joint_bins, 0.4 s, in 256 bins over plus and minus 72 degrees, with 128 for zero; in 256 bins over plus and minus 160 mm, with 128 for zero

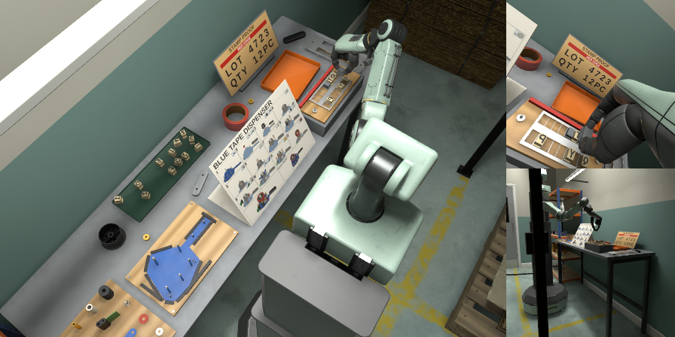R joints -18 57 58 35 -97 -56, 727 338 1065, 0 3 -100, 11 99 3, 7, tips 20 39 148, 21 74 150, 9 54 76, -13 52 67. Torso joints 651. Base. Camera -364 -37 2296, 40 29 -87, 55 -83 -2

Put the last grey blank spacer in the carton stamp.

128 122 115 127 143 117 0 128 128 128 128 128 128 128 128 128 128 128 128 128 128 128 128
